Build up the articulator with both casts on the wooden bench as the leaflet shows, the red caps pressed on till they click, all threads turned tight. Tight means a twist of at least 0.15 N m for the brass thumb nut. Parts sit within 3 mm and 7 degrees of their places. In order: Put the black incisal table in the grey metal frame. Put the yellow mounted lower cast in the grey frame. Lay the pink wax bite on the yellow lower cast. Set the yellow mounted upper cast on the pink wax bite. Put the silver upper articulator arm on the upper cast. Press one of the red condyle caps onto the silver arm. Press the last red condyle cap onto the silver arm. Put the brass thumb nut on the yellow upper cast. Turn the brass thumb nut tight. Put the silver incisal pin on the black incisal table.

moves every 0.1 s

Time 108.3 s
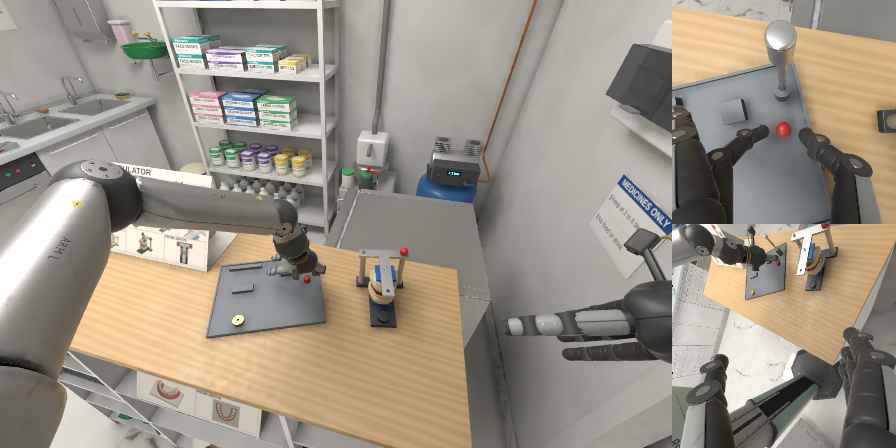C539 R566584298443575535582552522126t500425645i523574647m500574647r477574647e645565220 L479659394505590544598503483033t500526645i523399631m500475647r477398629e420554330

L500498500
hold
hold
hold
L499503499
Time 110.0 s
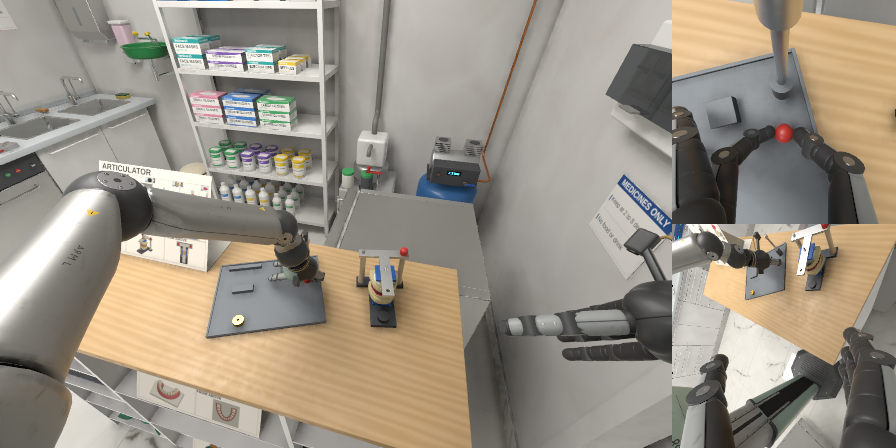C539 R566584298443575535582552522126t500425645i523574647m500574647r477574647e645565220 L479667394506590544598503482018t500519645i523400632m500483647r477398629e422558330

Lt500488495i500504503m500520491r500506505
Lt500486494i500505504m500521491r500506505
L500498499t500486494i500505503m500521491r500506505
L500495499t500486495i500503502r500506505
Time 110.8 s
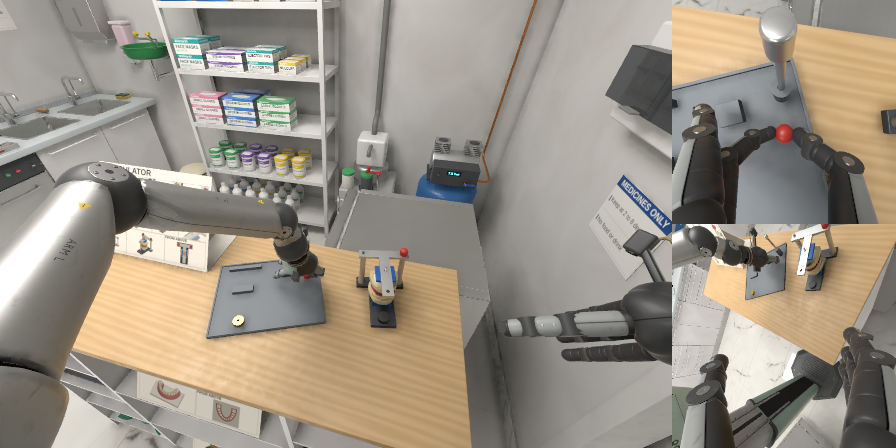C539 R566585298443575535582552522126t500425645i523574647m500574647r477574647e645565220 L479662394506590544598503482016t500518644i523415643m500484646r477411640e421555330

L499494499r500504503
Lr500505503
hold
L499499499r500499499
Lr500500499
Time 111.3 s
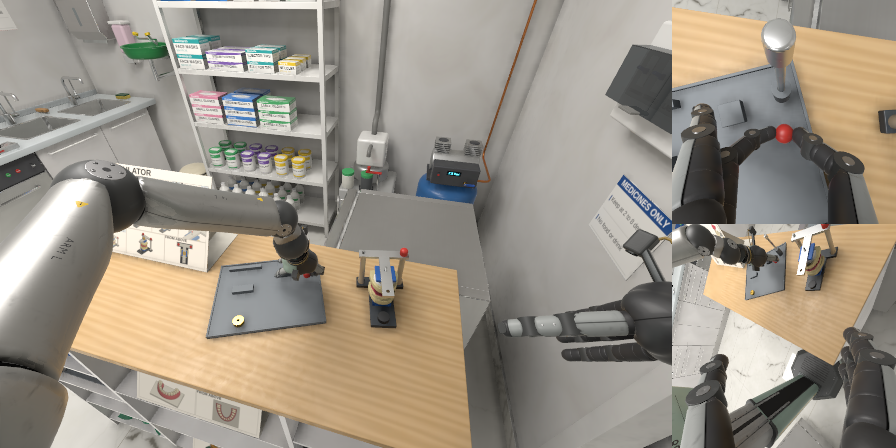C539 R566585298443575535582552522126t500425645i523574647m500574647r477574647e645565220 L479661394506590544598503482016t500518644i523415642m500484646r477416643e421554330

Lr500501500
Lr500504502
L498499499r500505502
hold
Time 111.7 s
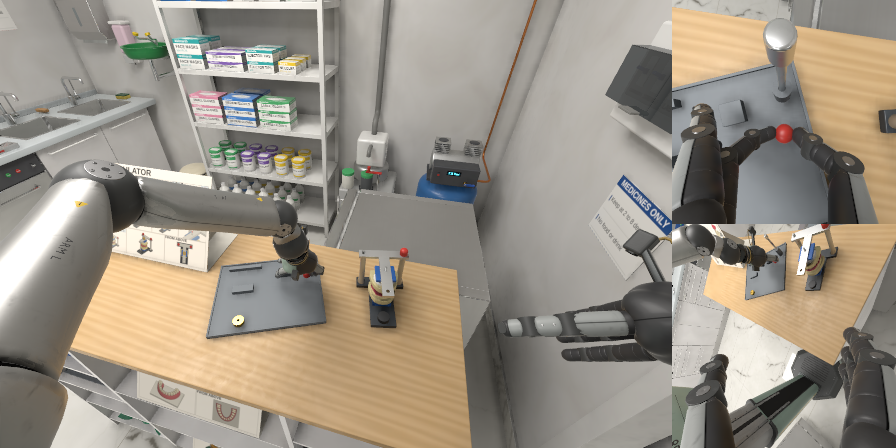C539 R566585298443575535582552522126t500425645i523574647m500574647r477574647e644565220 L478661394506590544598503482016t500518644i523415642m500484646r477420644e421554330

hold
hold
L499495499
L499489499
L500479499
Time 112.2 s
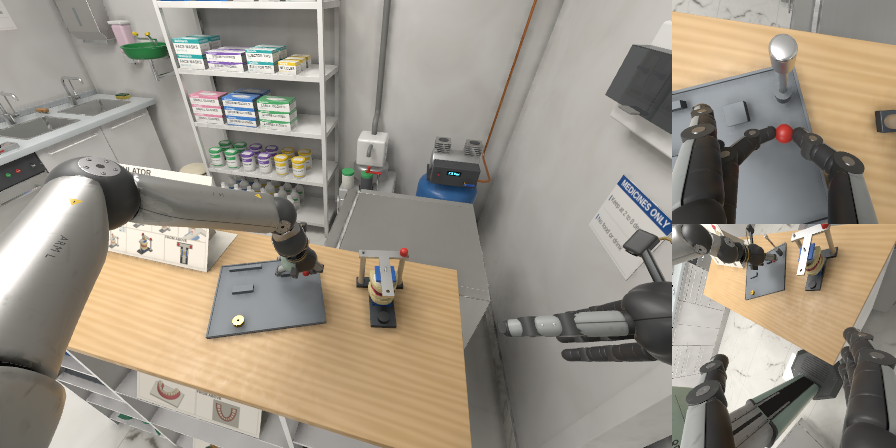C539 R566585298443575535582552522126t500425645i523574647m500574647r477574647e645565220 L478657394506590544598503482016t500518644i523415642m500484646r477422645e420553329

L501471498
L504461499500503500500
L509456499500506500500
L517457499500510500500
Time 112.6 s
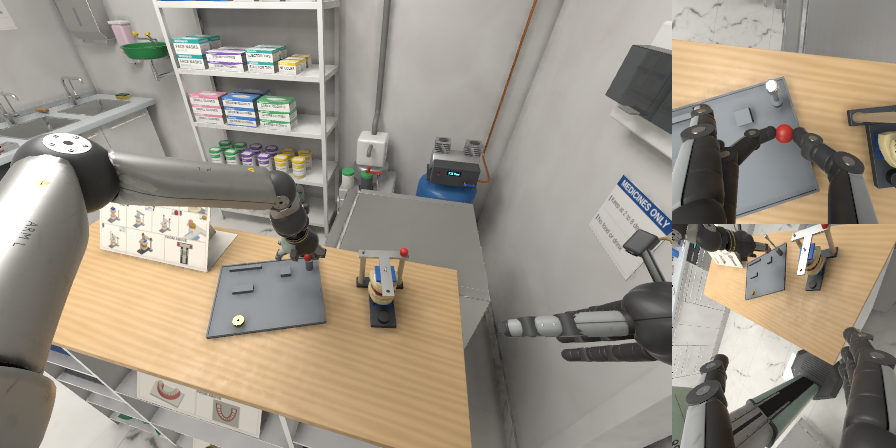C539 R566585298443575535582552522126t500425645i523574647m500574647r477574647e645565220 L481643394508590544597503478016t500518644i523415642m500484646r477421645e418545328

L524464499500514500500
L527473499500516500500
L528481499500517500500
L529487499500517500500
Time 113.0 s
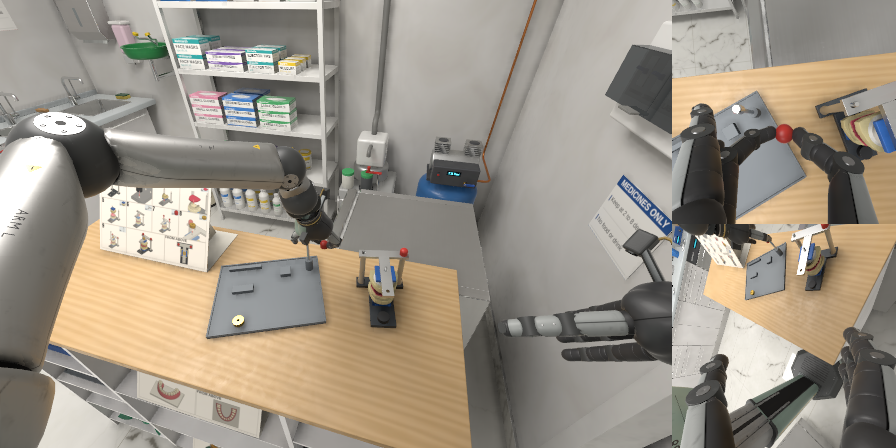C539 R566585298443575535582552522126t500425645i523574647m500574647r477574647e644565220 L494630394518590540588503453016t500518644i523415642m500484646r477421645e420539328

L528492499500517500500
L528495499500517499500
L528496499500517499500
L528497499500517500500
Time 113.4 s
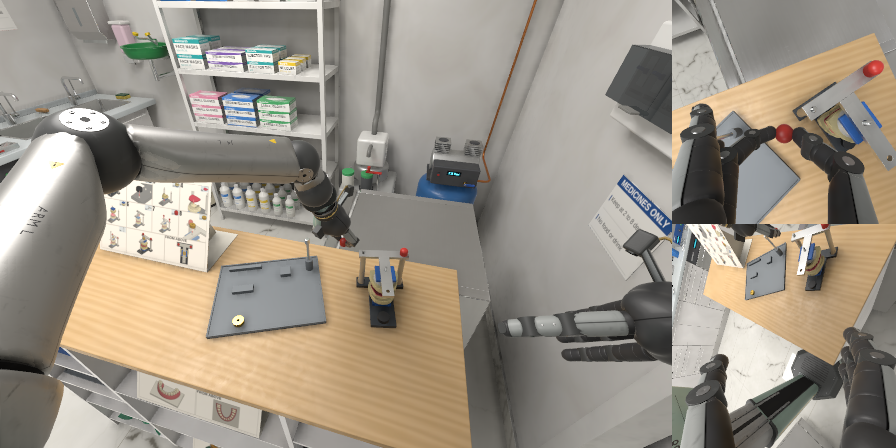C539 R566585298443575535582552522126t500425645i523574647m500574647r477574647e645565220 L507628394528590534573503432016t500518644i523414642m500484646r477421645e427538329

L528498499500517500500
L527501499500517499500
L525504499500515499500
L515507499500509500500
